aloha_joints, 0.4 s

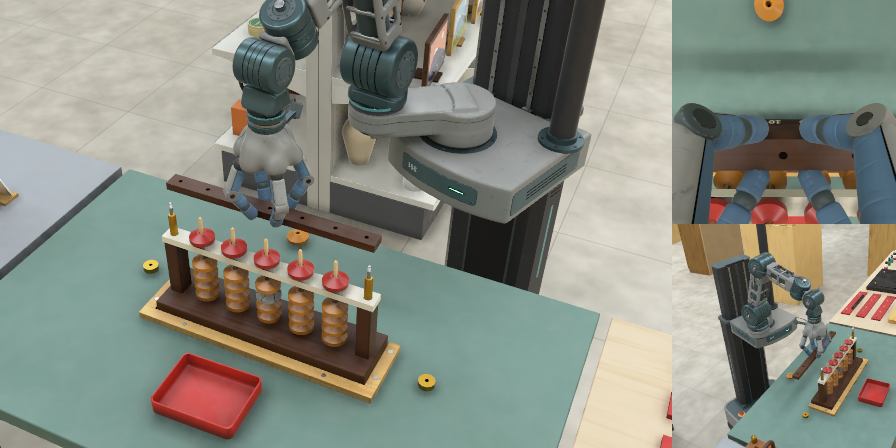R joints 37 -49 10 109 0 61 -53, 533 -27 186, 0 0 -100, 43 90 0, 43, tips 0 -31 157, 31 0 157, 0 31 157, -31 0 156. Torso joints 590. Base. Camera 1262 828 1044, -56 -54 -62, -70 71 1
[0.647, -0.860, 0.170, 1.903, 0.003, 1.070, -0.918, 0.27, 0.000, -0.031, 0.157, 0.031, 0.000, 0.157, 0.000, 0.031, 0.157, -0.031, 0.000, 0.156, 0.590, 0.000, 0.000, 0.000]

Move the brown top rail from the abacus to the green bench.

[0.752, -0.950, 0.324, 2.076, 0.003, 0.745, -0.931, 0.18, 0.000, -0.021, 0.153, 0.017, 0.000, 0.152, 0.000, 0.016, 0.152, -0.019, 0.000, 0.152, 0.590, 0.000, 0.000, 0.000]
